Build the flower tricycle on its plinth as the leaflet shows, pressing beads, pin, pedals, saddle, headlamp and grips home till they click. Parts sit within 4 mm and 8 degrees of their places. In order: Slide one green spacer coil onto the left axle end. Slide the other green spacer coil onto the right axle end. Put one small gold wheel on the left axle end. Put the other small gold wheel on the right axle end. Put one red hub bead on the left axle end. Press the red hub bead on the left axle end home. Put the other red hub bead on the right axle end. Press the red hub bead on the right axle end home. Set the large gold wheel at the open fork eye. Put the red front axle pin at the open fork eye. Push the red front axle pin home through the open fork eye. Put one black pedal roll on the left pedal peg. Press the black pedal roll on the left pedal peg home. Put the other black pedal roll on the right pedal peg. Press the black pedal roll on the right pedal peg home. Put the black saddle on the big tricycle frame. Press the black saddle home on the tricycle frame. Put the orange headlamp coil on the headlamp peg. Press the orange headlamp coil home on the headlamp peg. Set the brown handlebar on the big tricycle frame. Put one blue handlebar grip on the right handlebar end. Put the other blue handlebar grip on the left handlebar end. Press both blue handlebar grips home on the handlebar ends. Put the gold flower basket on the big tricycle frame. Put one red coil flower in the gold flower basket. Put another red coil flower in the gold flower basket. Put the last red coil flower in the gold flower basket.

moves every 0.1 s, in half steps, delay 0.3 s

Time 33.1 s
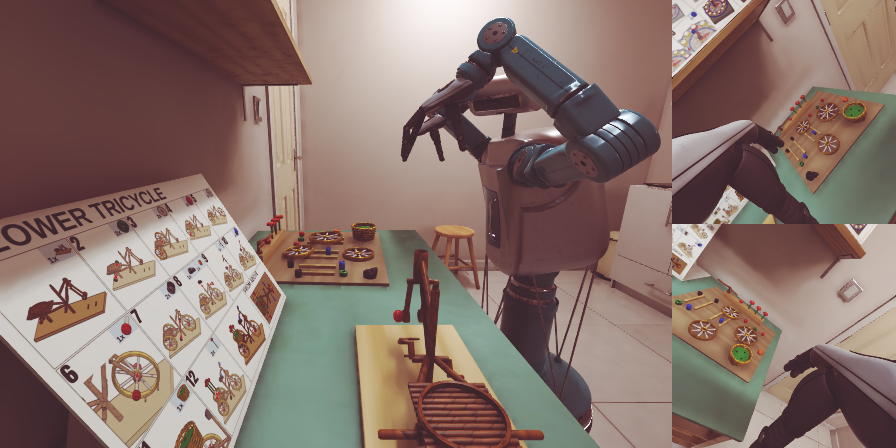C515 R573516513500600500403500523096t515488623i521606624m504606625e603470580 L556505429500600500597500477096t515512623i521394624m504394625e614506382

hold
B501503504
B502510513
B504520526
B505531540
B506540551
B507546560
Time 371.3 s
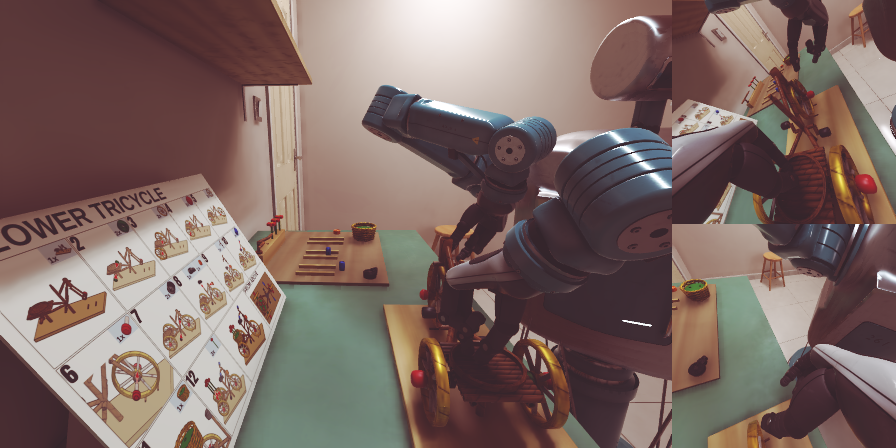C515 R554552388446584509573540556029t515517625i515577625m506543574e527490425 L539560326499600501548502413000t516462624i516444626m506456574e618521308

R466498531489536491500e495524583 Lt501501501
R467502529487536490500
R466504526487536490500 Li499497500
R465508528487536490500 Lt500502501
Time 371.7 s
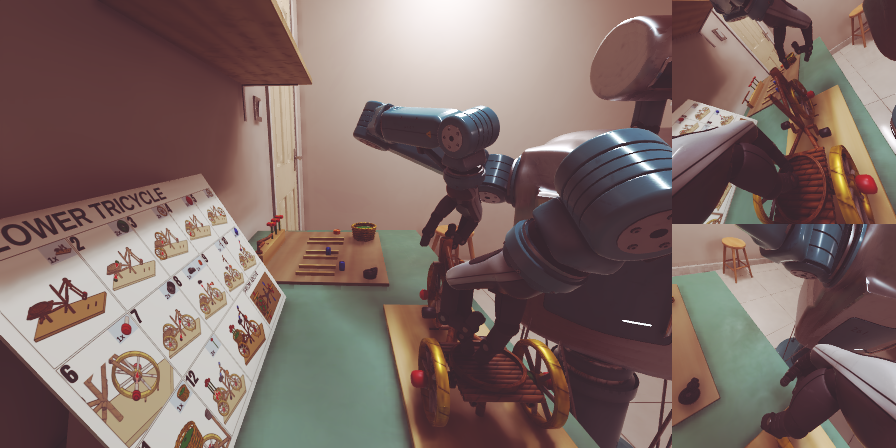C515 R549551395455588514586539534029t515517625i515577625m506543574e525494439 L539560326499600501548502413000t516462624i516445626m506456574e618521308

R464512530488536488500
R463514529488534488500
R460516530488534488500 Lt500504501
R457516531487534485500
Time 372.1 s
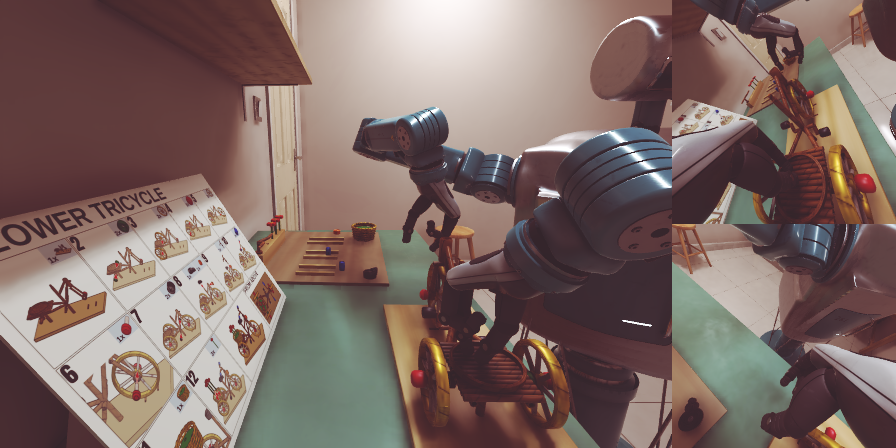C515 R542552403468593515595533502029t515517625i515577625m506543574e526504460 L540560326499600501549501413000t516461624i516443625m506456574e618521308

R455518532487534485500 Lt500505501i500500501
R452520533487532485500
R448522536485532484500
R446524537485532484500 Lt499505501
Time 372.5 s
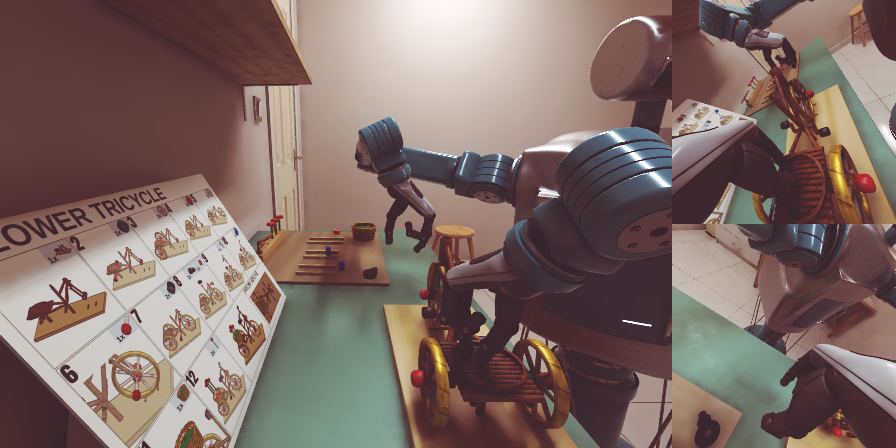C515 R535555409479597513595523479029t515517625i515577625m506543574e528513471 L540560326499600500549501413000t516461624i516443625m506456574e618521308

R447528535487530485500
R454532529491524487500
R464534521492518490500
R477530512496512494500 Li499497500
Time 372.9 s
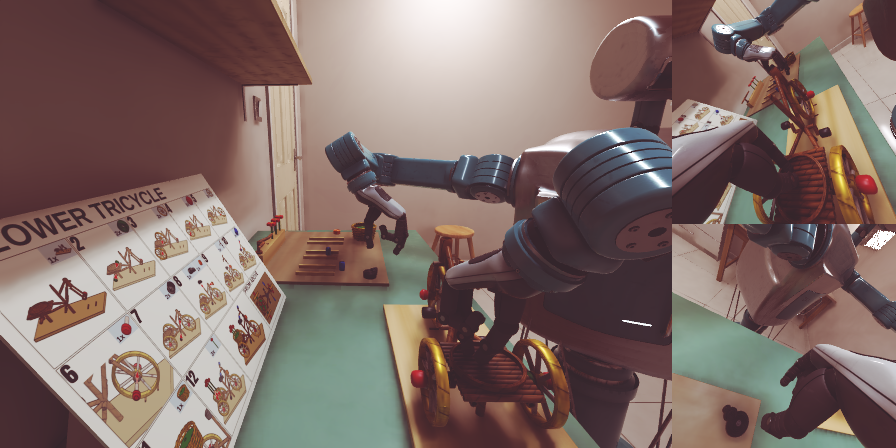C515 R526560416493600505589508455029t515517625i515577625m506543574e535523482 L539560326499600501549501413000t516462624i516445626m506456574e618521308

R489520504 Lt498504501
R496510500500502500500
R496504498 Lt498505501i499497501
hold
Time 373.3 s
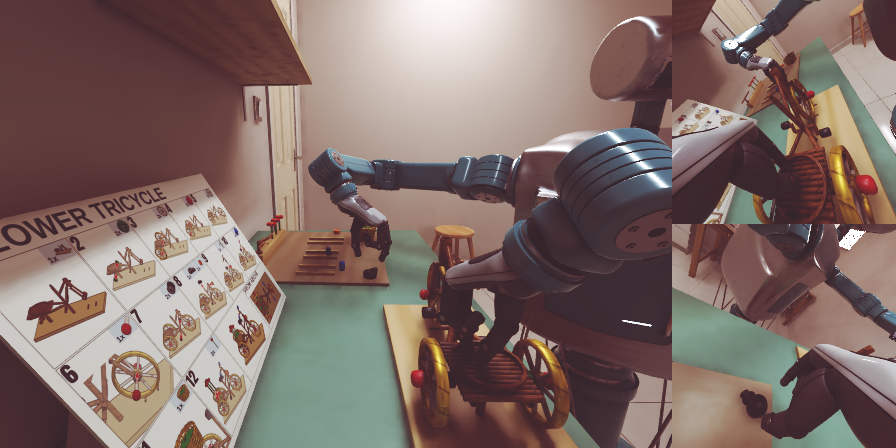C515 R520566421500600501583500445029t515517625i515577625m506543574e538527486 L539560326499600501549501413000t516462624i516444625m506456574e618521308

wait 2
R498508499
R500518500 Lt497505501
R501530503500498500500
R501538503
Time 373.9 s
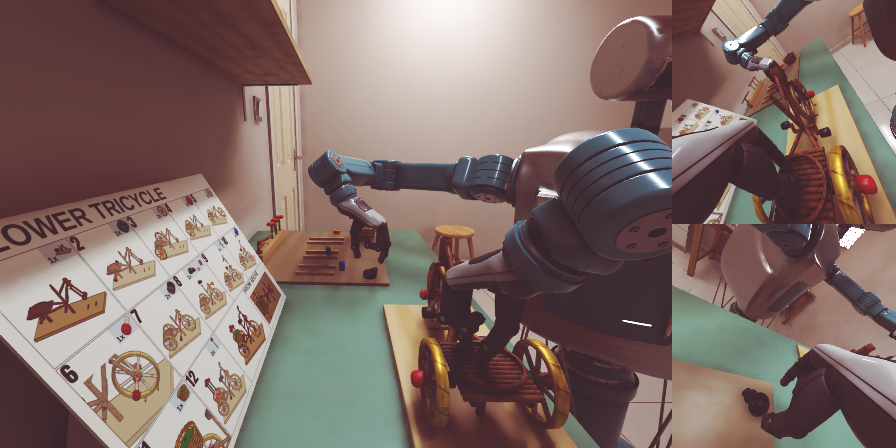C515 R520566421500600500583500444029t515517625i515577625m506543574e538527486 L539560326499600501549501413000t516462624i516444625m506456574e618521308

R499538502 Li499496501
R499532502
R498524499
R498516499
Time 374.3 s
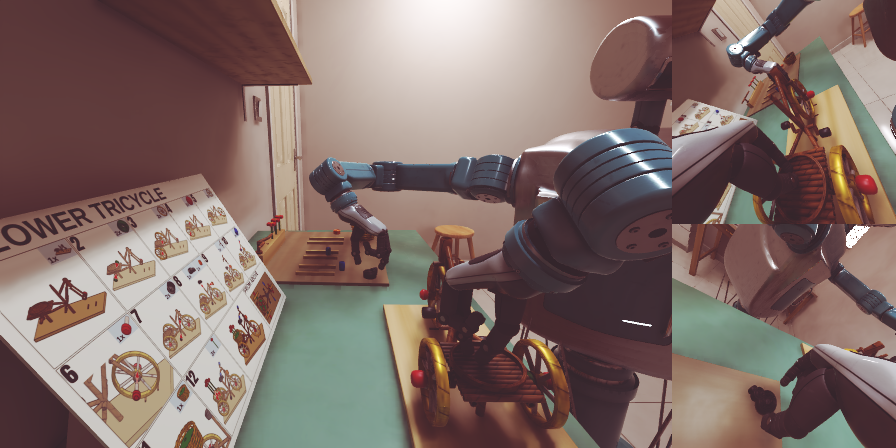C515 R520572421500600500583500445029t515517625i515577625m506543574e539528487 L539560326499600501549501413000t516462624i516444625m506456574e618521308

Lt496504501
hold
R497502497
Li499495501
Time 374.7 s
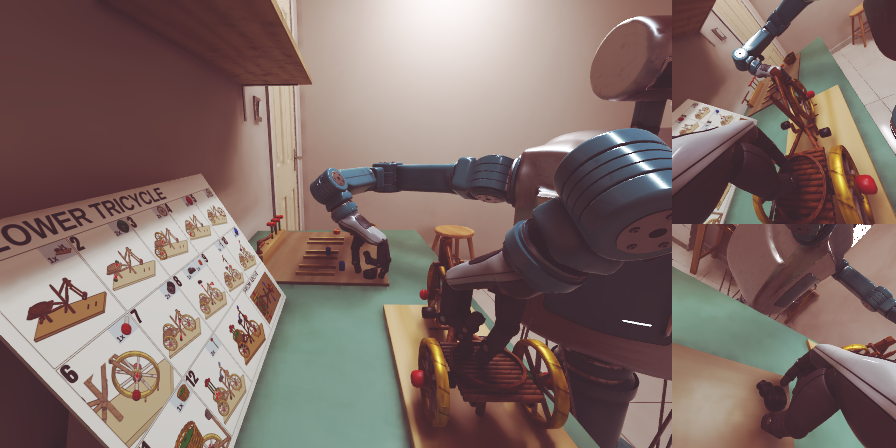C515 R520577422500600500584500445029t515517625i515577625m506543574e540529487 L539560326499600501549501413000t516462624i516444625m506456574e618521308

hold
Rt500506500i500495500
Li499496502
Rt500506500 Lt495505502
Rt500505500i500495500
Rt500505500
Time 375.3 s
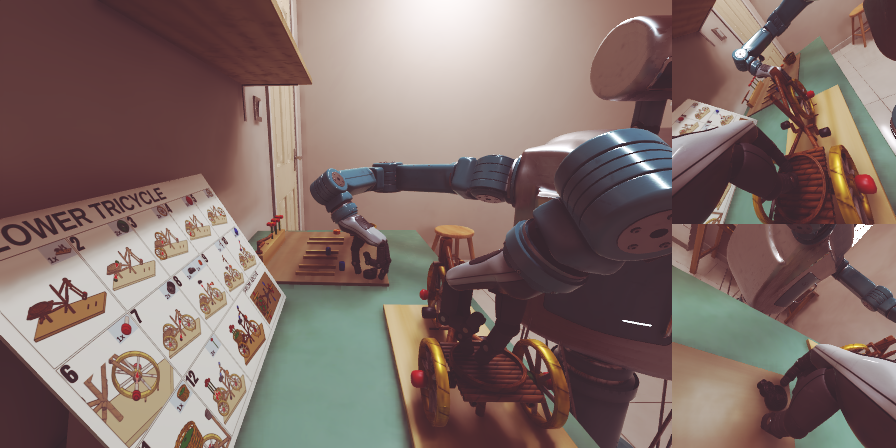C515 R520577422500600500583500445027t515517625i515576625m506543574e540529487 L540560326499600501549501413000t516462624i516443625m506456574e618521307

Rt500505500i500495500 Li499495501
Rt500505500i500495500
Rt500504499i500496499 Lt496506501
Rt501508498i501492498m500500497 Li499495501
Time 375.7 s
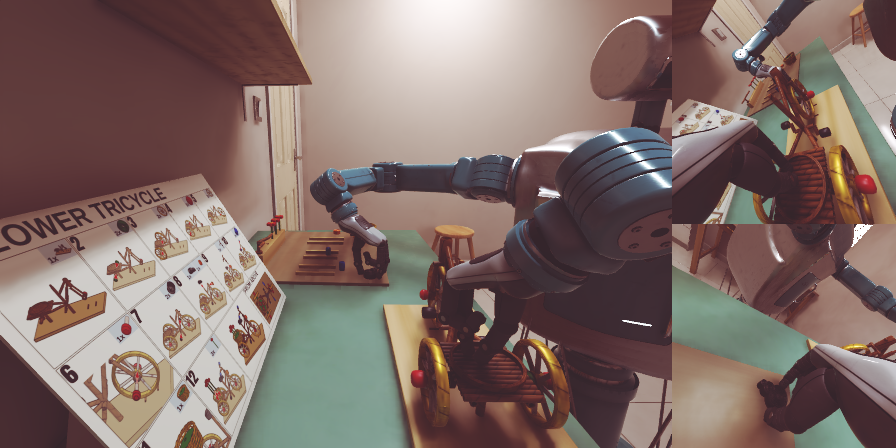C515 R520577422500600500583500445017t515525625i516570625m506543574e540529487 L540560326499600501549501413000t515461625i516444626m506456574e618521307

Rt501513496i501487496 Lt496507501
R498498499m500500497
R498492499t501514496i502487497m500500497 Lt496507501
R499482497t500509498i501491498m500500497 Lt496507501i499495501
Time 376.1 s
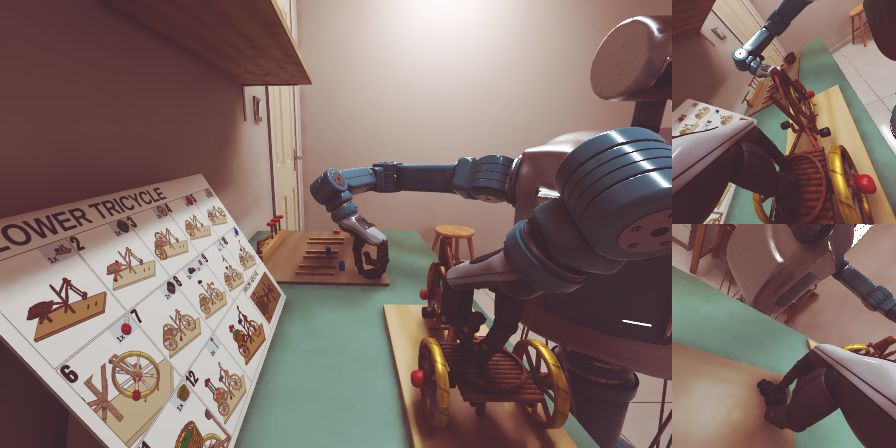C515 R520577422500600500583500445015t515526625i515569625m506543574e540529487 L540560326499600501549501413000t515461625i516444626m506456574e618521307

R501470494t500505499i501495499m500500497 Lt496508501
R505456485501498498500m500500497
R513444471501494498500i501494499m500500497
R523438455499490497500
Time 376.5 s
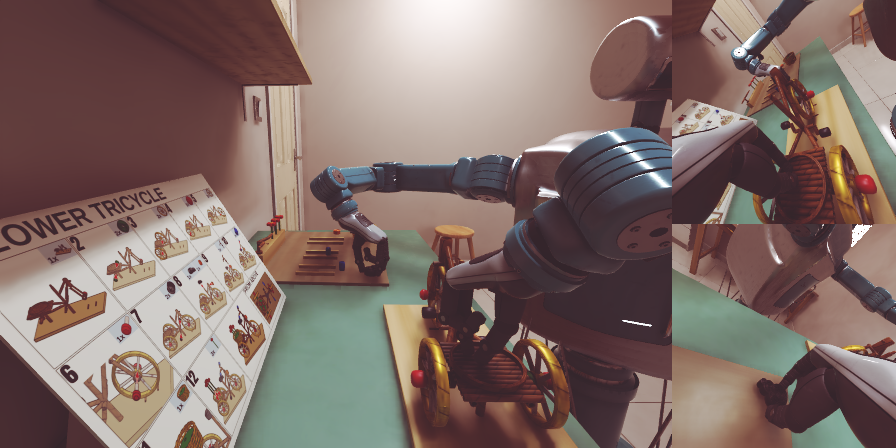C515 R520575422500600500583500445013t515527624i515568625m506543570e540528487 L540560326499600501549501413000t515462624i516444626m506456574e618521307

R530436439500488496500
R532438425500486496500e459452446
R527438416500484496500e459436435 Li499494501e502512501
R523440411502482496500t500507499i501492499m500501499e462430423
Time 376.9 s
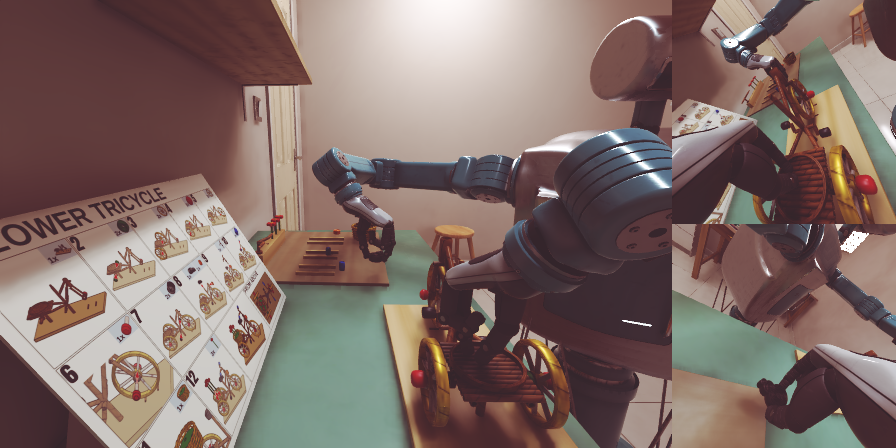C515 R523563416500600500586499448014t515527624i515569625m506543566e537525484 L539560326499600501549501413000t515462624i516444625m506456574e618521308

R515442410503480499500t500509498i501491498m500501498e466432412 Lt497507501
R507444407499478502500t500510498i501490498e473434404
R505442408498476504500t501512497i501489497m500501498 Lt497507502i499495502
R506444406496474505500t501513497i501488497
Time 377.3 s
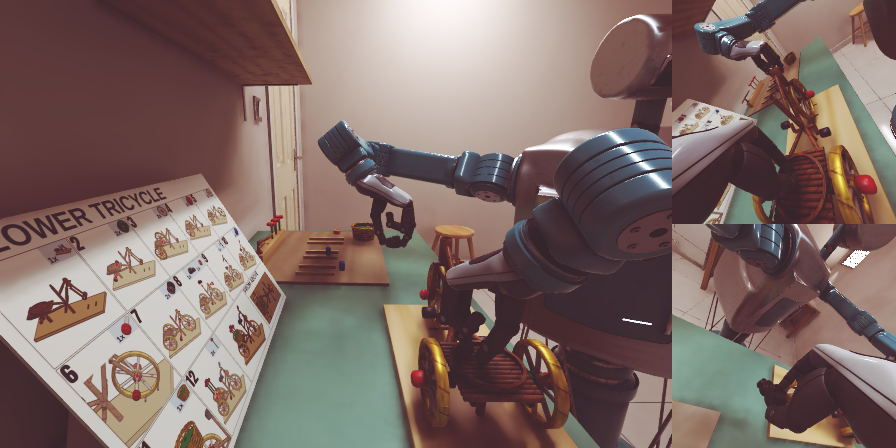C515 R531548398503600501592498460015t515527624i515568625m506544565e527509466 L540560326499600501549501413000t515462624i516443625m506456574e618521308

R510448406496474505500i502487497
R517456405496476505500e505456397 Li499494502
R526464404497478503500e512462396
R532478405497482501500e517472400
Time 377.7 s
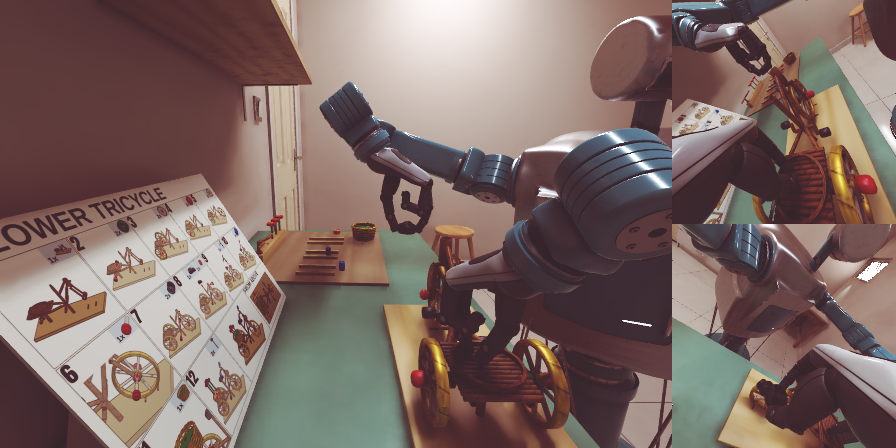C515 R532535378500600500597500478014t515527624i515568625m506545563e524498444 L539560326499600501549501413000t515462624i516444625m506456574e618521308

R535496408501486498500e517490405
R530512424503492497500e512510422 Li499493502
R521530444503494499500e504522443
R509538465
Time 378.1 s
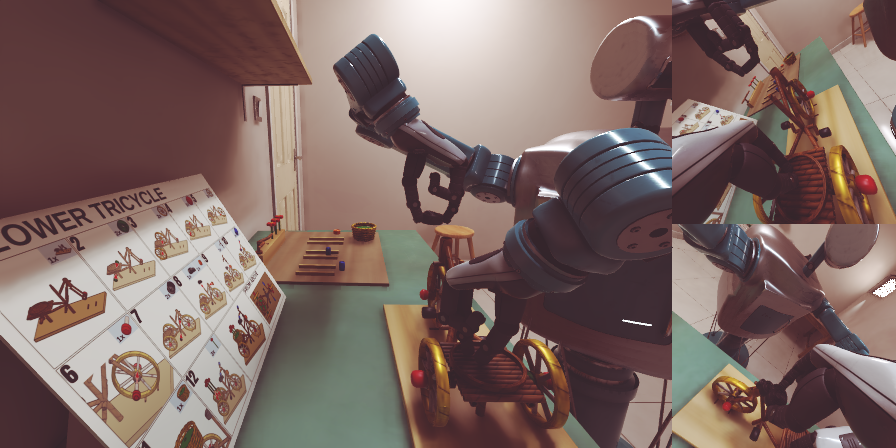C515 R537529361498600498600502491014t515527624i516568625m506545563e526492427 L539560326499600501549501413000t515462624i516444626m506456574e618521308

R504534482t502509498i501492498
R498524495501500498500t501506499i500495499 Li499492501
R496512498m500500501
Li499492501
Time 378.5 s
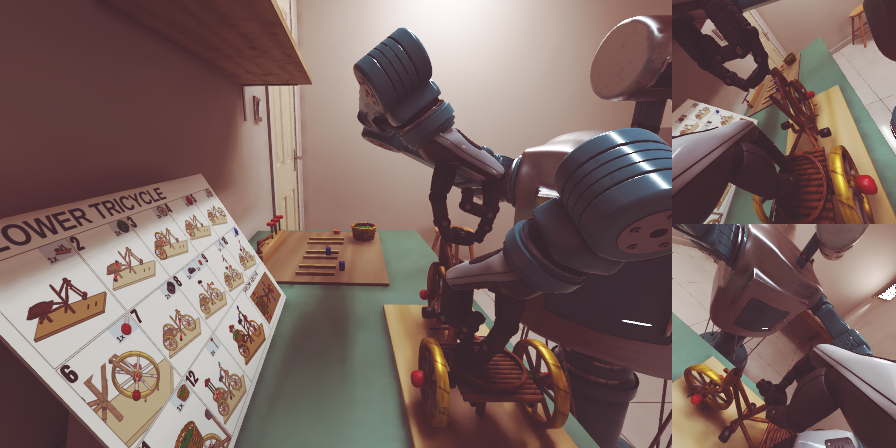C515 R543534348499600500600501496014t515527624i516568625m506545563e527496413 L539560326499600501549502413000t515463624i516445626m506456574e618521308

R496502498498500499500m500499502 Lt498507502
R496502498
R496504498500500500500
hold
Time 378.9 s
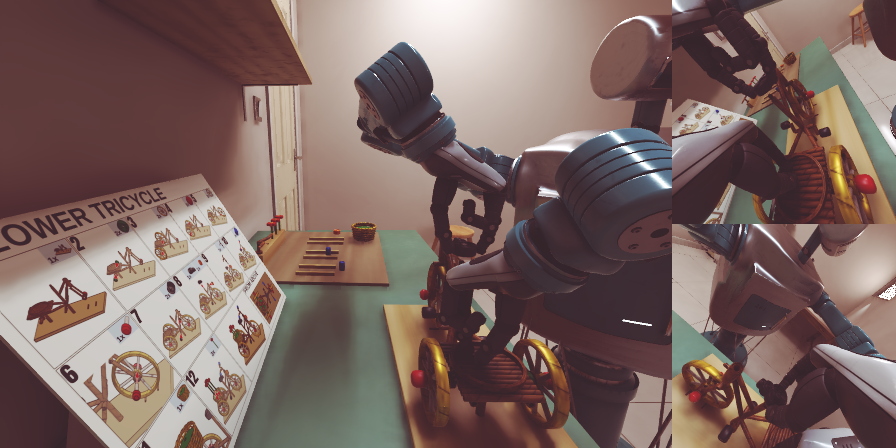C515 R543536348500600501600500496015t515527625i515568625m506545564e527496413 L540560326499600501549501413000t515462624i516443625m506456574e618521308

Lt498508502i499494502
Lt498509502
hold
R497502497 Li499494502
hold
R497504497
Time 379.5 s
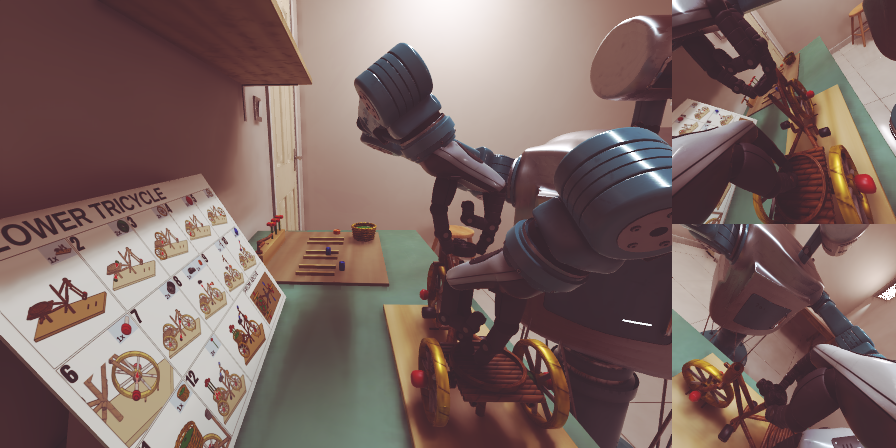C515 R543536348500600500600500496015t515527625i515568625m506544565e527496414 L540560326499600501549501413000t515462624i516444626m506456574e618520308

R495508496500502500500
R494512495501502503500
R494512495501502503500 Lt499509501
R495512496
R496512498 Li499492501
R496512498
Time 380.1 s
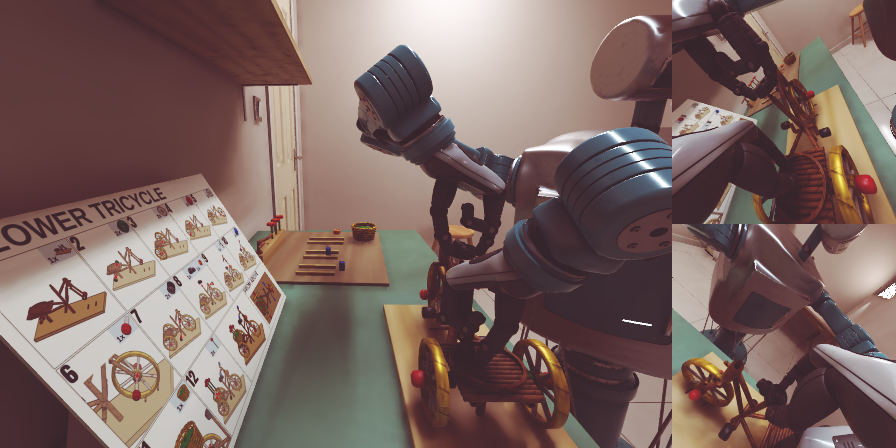C515 R543537348499600500600501495015t515527625i515568625m506544565e527497413 L540560326499600501549501413000t515462624i516444626m506456574e618521308

R497510497 Lt499506502
hold
hold
Lt499507502
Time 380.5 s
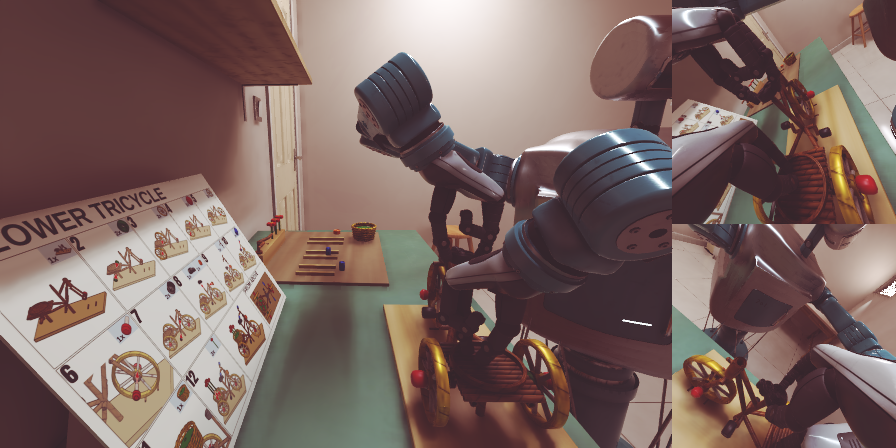C515 R542539348498600500600502495014t515527625i515569625m506544565e526497414 L539560326499600501549501413000t515464624i516444625m506456574e618521308

hold
Lt499507502
Li499494502
R496504498
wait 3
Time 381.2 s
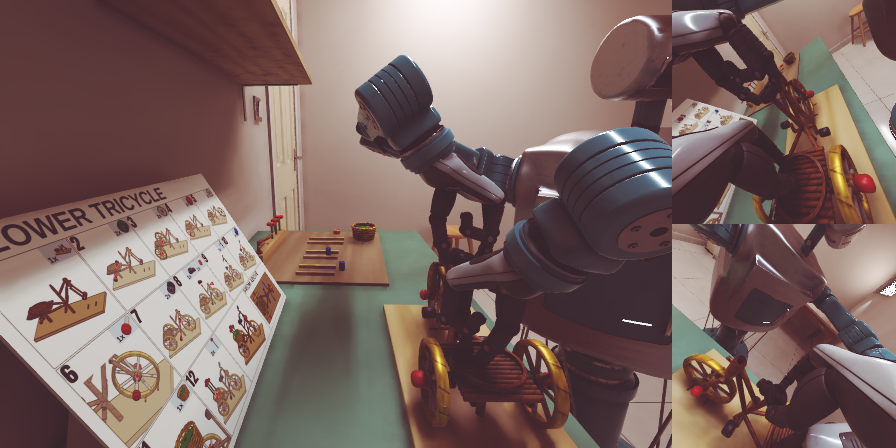C515 R542539347498600500600502495014t515527625i515568625m506544565e526498413 L540560326499600500549501413000t515462624i516443625m506456574e618520308

hold
hold
R496504498 Li499494502
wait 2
Lt500506501
hold
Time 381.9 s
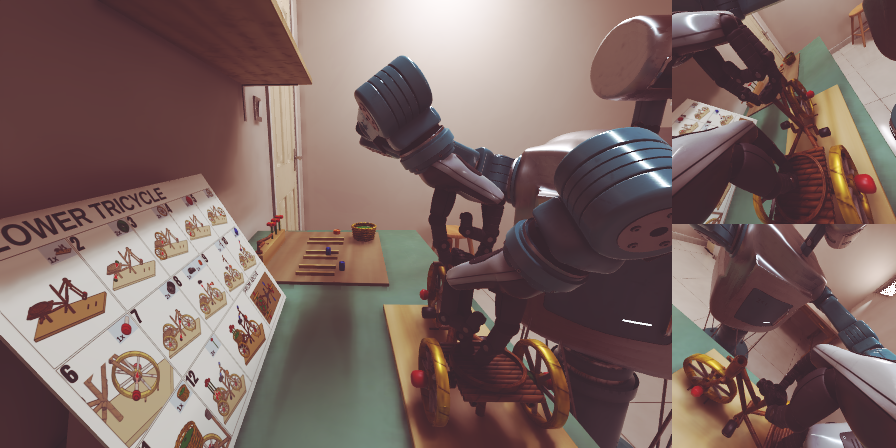C515 R542540348498600500600502495014t515527625i515569625m506544565e526498414 L540560326499600501549501413000t515463624i516444626m506456574e618521308

hold
Rt500503499i501497499 Lt500505501i499492501
Rt500499500i500499500
Ri500501500
R496504498t500498500i500502500 Lt500505502
Rt500498500i500502500 Lt500505502
Rt500497500i500503500
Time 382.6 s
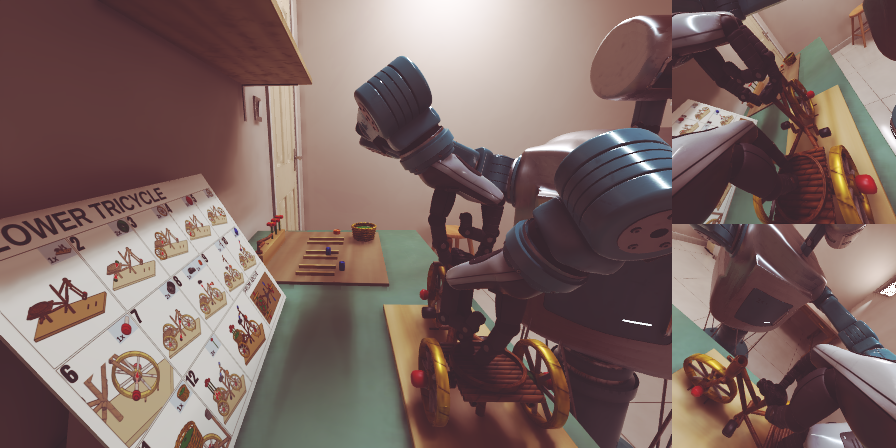C515 R542540348498600500600502495016t515526625i515569625m506544565e526498414 L540560326499600501549501413000t515463624i516443625m506456574e618521308

Rt500495500i500503500m500499503
Rt500496500i500502500m500500506 Li499494502
Rm500500506
Rm500500506 Li499495502
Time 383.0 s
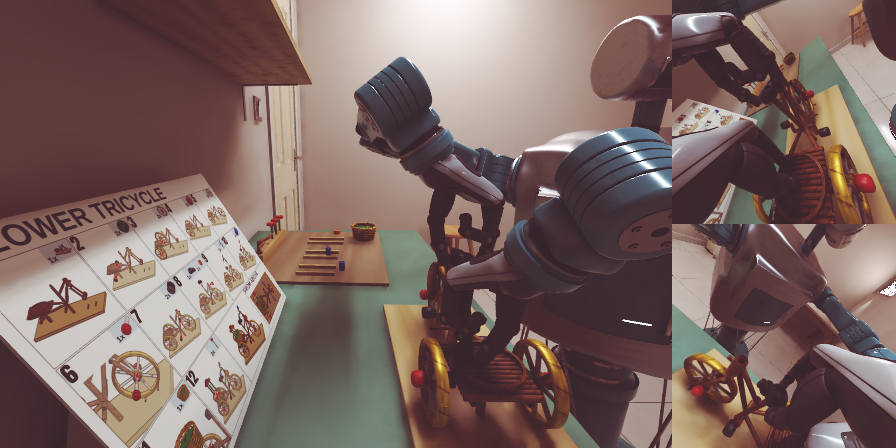C515 R542540348498600500600502495020t515523625i515572625m506544565e526498414 L540560326499600501549501413000t515462624i516443625m506456574e618520308

R497498497m500500502
R496492498m500500502
R498486499499500497500m500500502 Lt500505501
R497484501
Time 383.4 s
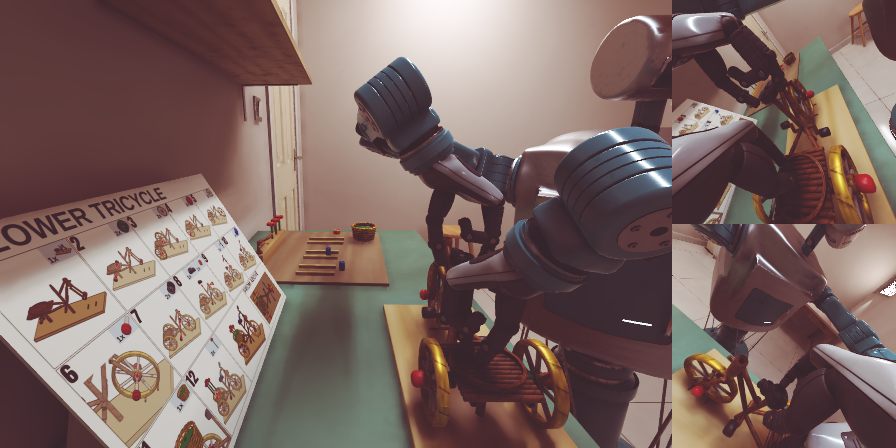C515 R542540348498600500600502495023t515520625i515574625m506543572e526498414 L540560326499600501549501413000t515462625i516444626m506456574e618521308

R497488501501500498500i500499500
Li499493501
hold
hold
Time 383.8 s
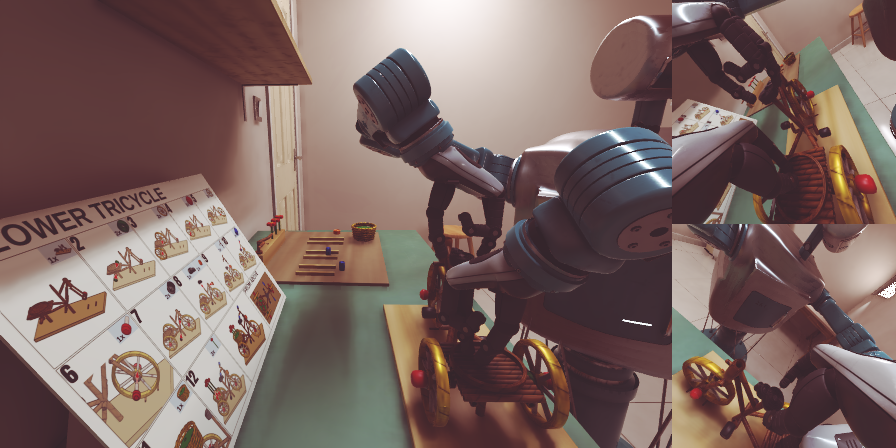C515 R542537348499600500600501495023t515520625i515574625m506543574e526497414 L540560326499600501549501413000t515463624i516444626m506456574e618521308

hold
Rt500503500i500497500
Rt500506500i500495500
Ri500495500
Rt500505500i500494500
Rt500505500i500494500
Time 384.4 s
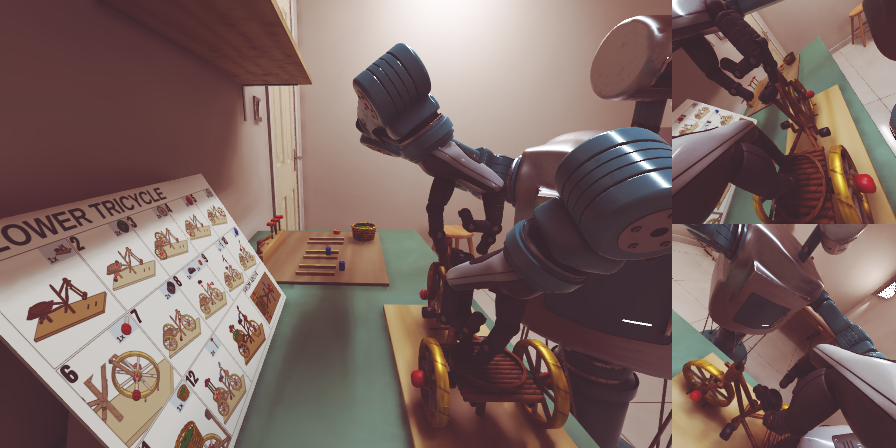C515 R543536348499600500600501495021t515521625i515572626m506543574e527497414 L540560326499600501549501413000t515462624i516443625m506456574e618521308

Rt500505500i500494500
Rt500505500i500494500
Rt500505500i500494500
Rt500505500i501494500
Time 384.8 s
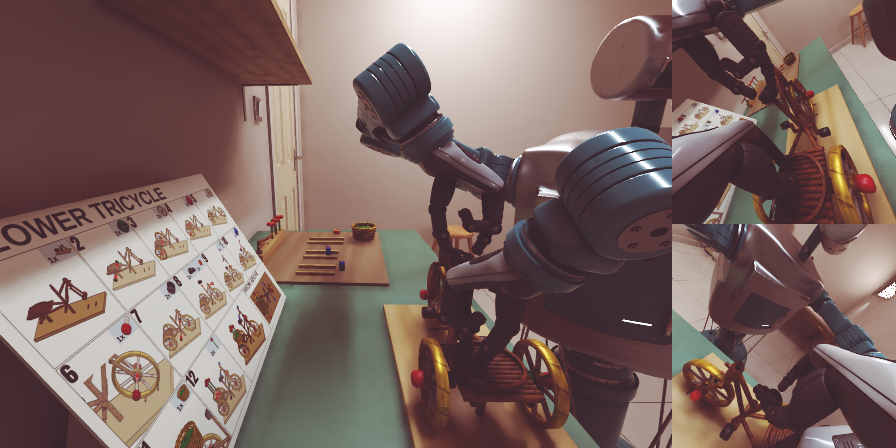C515 R543536348499600500600501495012t515527625i515566626m506543574e527497414 L540560326499600501549501413000t515462624i516443625m506456574e618521308

Rt500505500i500499500
Rt500502499i501494498
Rt500505498i501491497m500500498 Li499495501
Rm500500497
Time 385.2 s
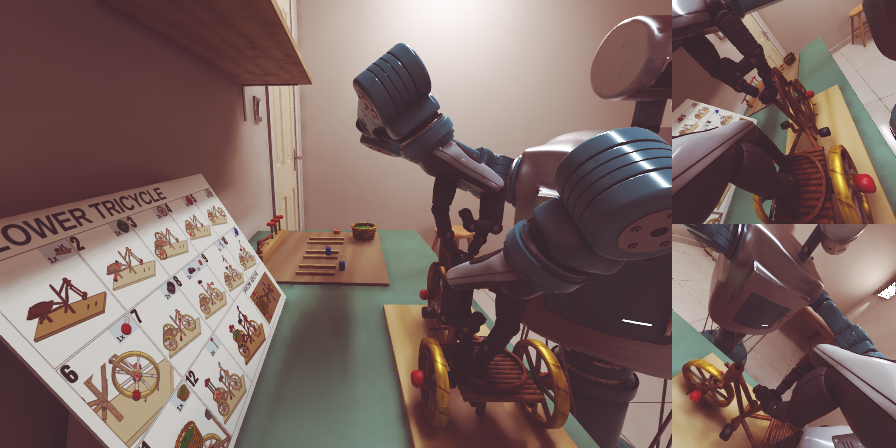C515 R543536348499600500600501495004t515533625i515561626m506543574e527497414 L540560326499600501549501413000t515462624i516443625m506456574e618521308

R497506497t500505498i501493498m500500497 Li499495502
R497508497t501505499i501495499m500500497
R496510498500500496500t500497501i499505501m500500502
R495512498501500494500t501504499i501496499m500500501
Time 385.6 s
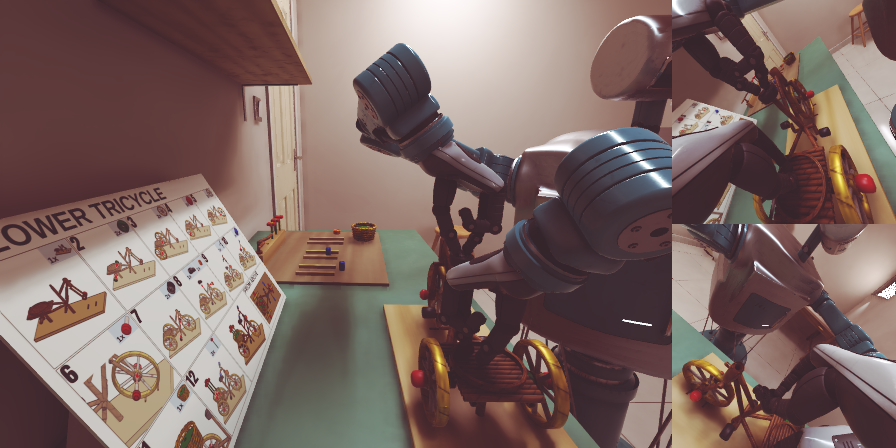C515 R543536348499600500600501495000t515538623i517553624m506543573e527497414 L540560326499600501549501413000t515462624i516443625m506456574e618521308

R495518498501500494500t501513495i502488495m500500499
R495522498501500494500t502515494i503485493m500500497
R496524498501500494500i502487494m500500497 Lt500504501
R497522497t501512496i501489495m500500497e493522501 Li499493501
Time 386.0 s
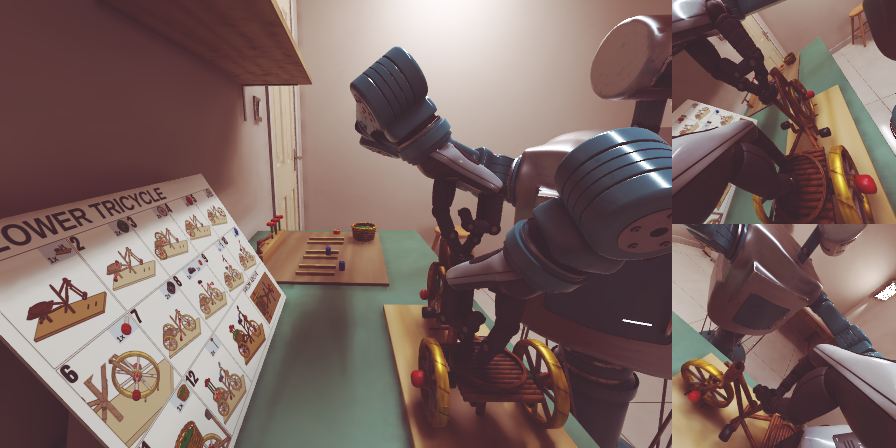C515 R542536348502600500600498495000t515540623i517552624m506543572e526498414 L540560326499600501549501413000t515463624i516444626m506456574e618521308

Ri501490496m500500497
Rt502510497i502491496m500500497
Rm500500497 Lt500504501
R499524497t501508498i501492497m500500497
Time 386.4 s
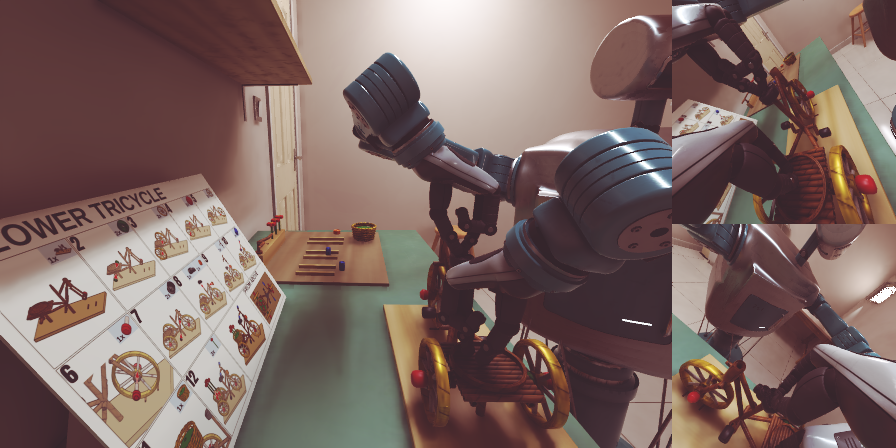C515 R542537348504600499600495495000t515541622i517550623m506544569e525500414 L540560326499600501549501413000t515463624i516444626m506456574e618521308

Ri501493497m500500497
Rt501507498m500501498
R497524497i500494498
R497520497503500499500t501503499i500497499m500501500
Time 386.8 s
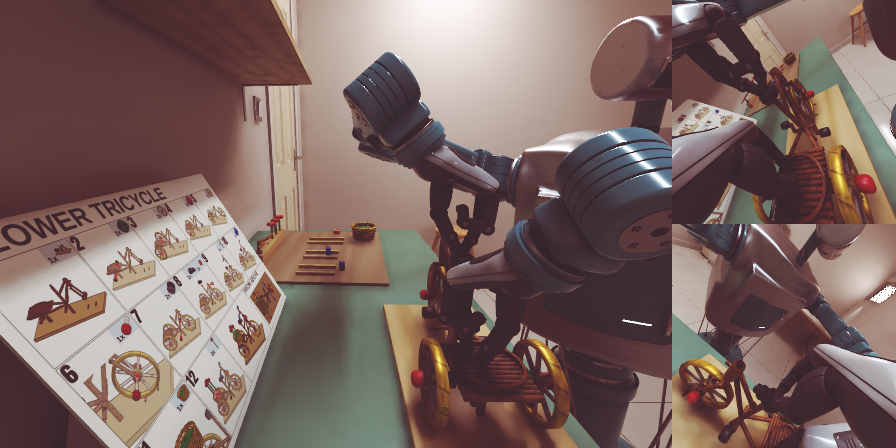C515 R542537348504600499600496495000t515541623i518551624m506544565e525500414 L540560326499600501549501413000t515463624i516443625m506456574e618521308

R500514496501500503500t500493501i498508501m500498503
R500508496502500505500t500482502i498519502m500499506 Lt500504501
R497502497501500507500t500480502i498522502m500500509
R497500497t500479501i498522501m500500508
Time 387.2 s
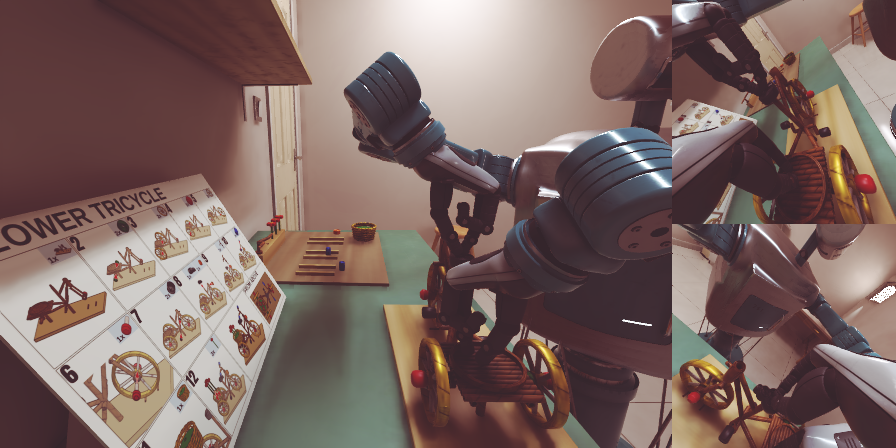C515 R542537348503600500600497495000t515540623i517551624m506544564e525500414 L540560326499600501549501413000t515463624i516443625m506456574e618521308

Rt500489500i499517500m500500505 Lt500503501
Rt500497500i500504500
Ri500498500
R496502498t500502500 Li499495501
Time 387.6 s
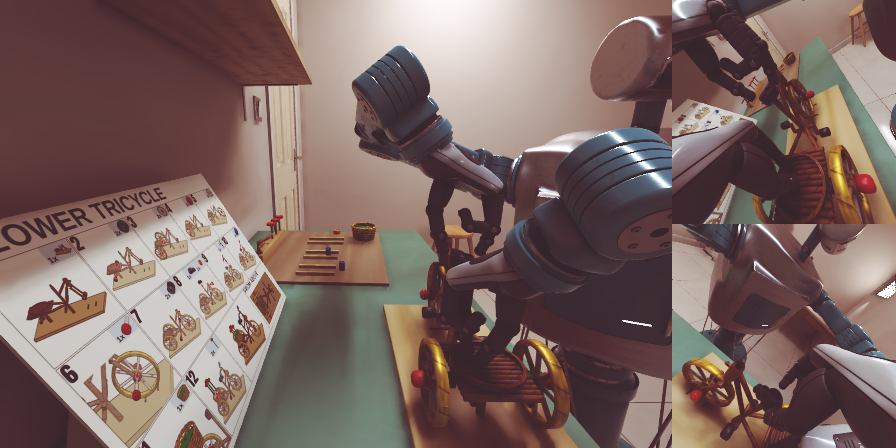C515 R543536348500600500600500495023t515520624i515574625m506543573e526499414 L540560326499600501549501413000t515463624i516443625m506456574e618521307

hold
R496502498
hold
R497506497
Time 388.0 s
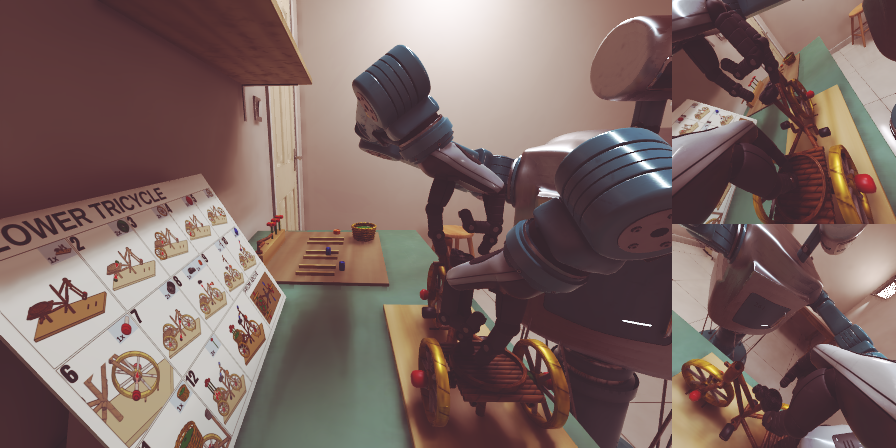C515 R543536348500600500600500495024t515520624i515574625m506543574e526499414 L540560326499600501549501413000t515462624i516443625m506456574e618521307

R497512497
R496520498
R496524498 Li499496502
R496520498
hold
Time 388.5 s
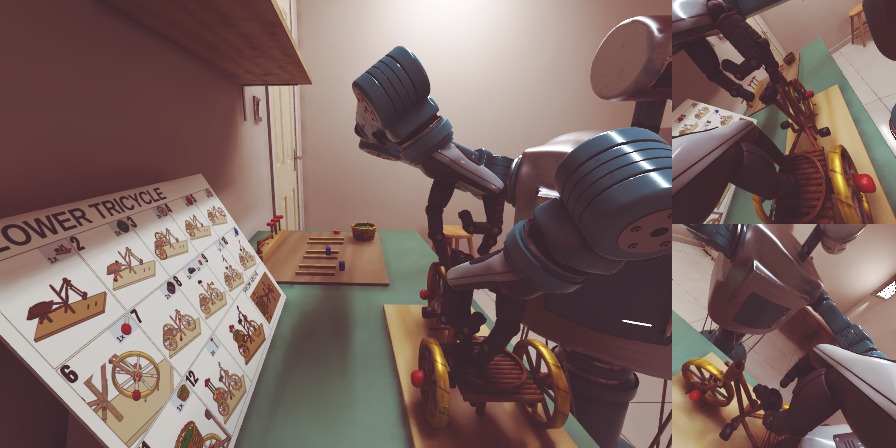C515 R543537348500600500600500495024t515520624i515574625m506543574e526499414 L540560326499600501549501413000t515462624i516443625m506456574e618521308

hold
Rt500499500
Rt500504500i500496500
hold
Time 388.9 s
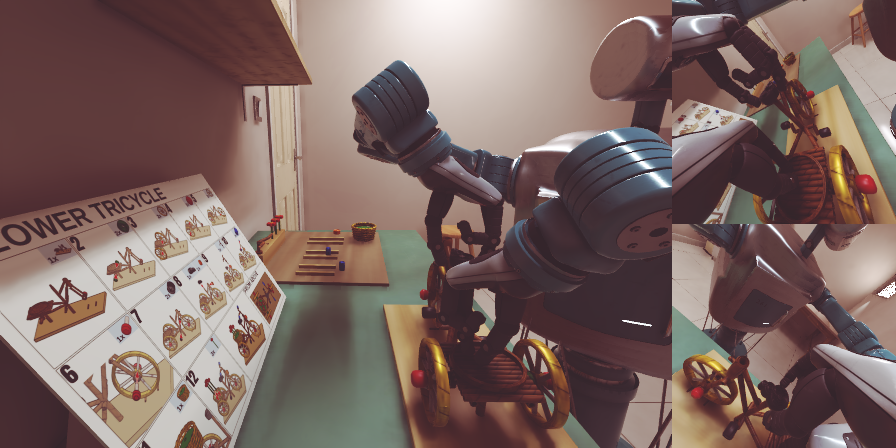C515 R543540348500600500600500495024t515520624i515574625m506543574e525501414 L540560326499600501548502413000t515463624i516445626m506456574e618521308

Ri500496500
Rt500504500i500496500 Li499494501
Ri500496500
Rt500503500i500501500 Lt500502501
Rt499500500i500499500 Li499494501
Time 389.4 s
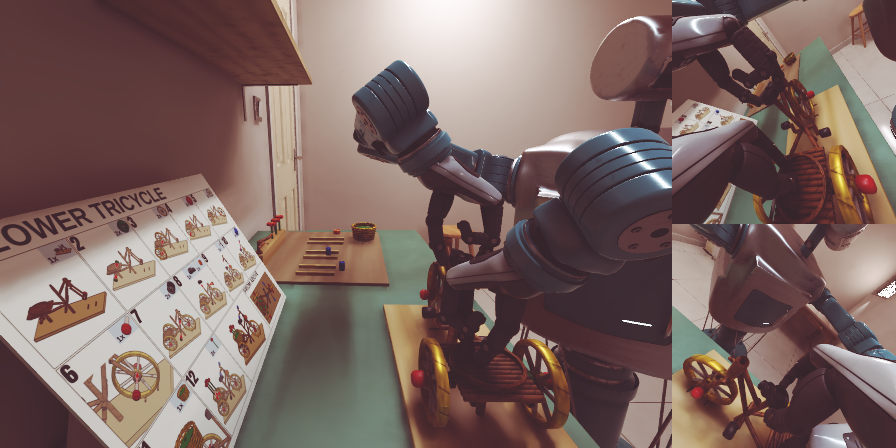C515 R543540348500600500600500495019t515523624i515571625m506543574e525501414 L540560326499600501548502413000t515463624i516444626m506456574e618521307

Rt500506498i501492498m500500499
Rt501513497i502485497m500500497
Rt501516496i502483496
Rm500500497
R496500498t501516496i502484495m500500497
Rm500500497 Li500496501
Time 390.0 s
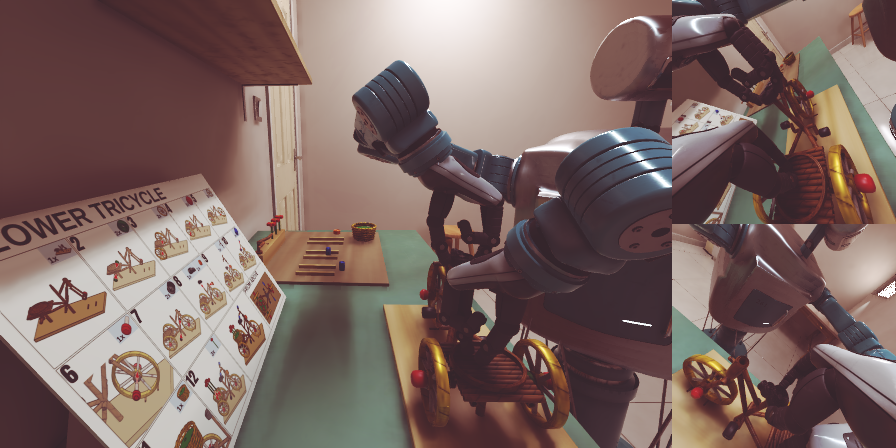C515 R543540348500600500600500495015t515526624i515568625m507543572e525501414 L540560326499600501549501413000t515462624i516443626m506456574e618521307

R496498498m500500497 Lt501504501
hold
Rm500500497 Lt500504501
hold
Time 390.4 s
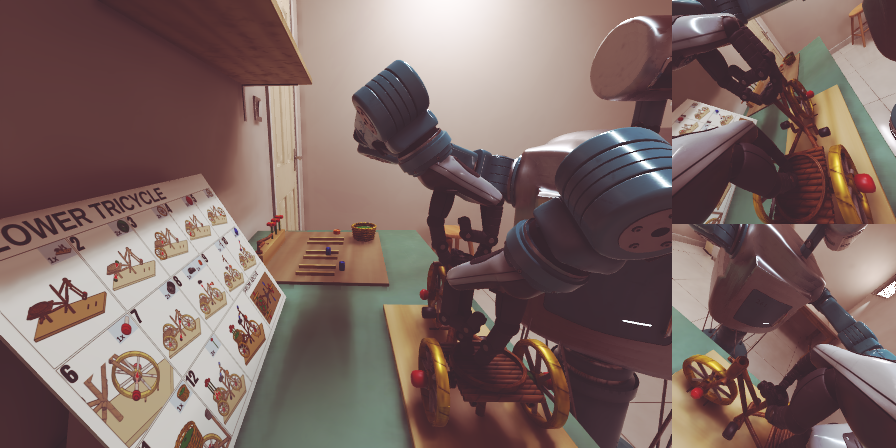C515 R543540348500600500600500495014t516526624i515568625m507543569e525501414 L540560326499600501549501413000t515462624i516443626m506456574e618521308

Rm500500497 Lt500504501i499497501
hold
Rt501511497i502488497
Rt500503499i500497499m500500501 Lt500504501
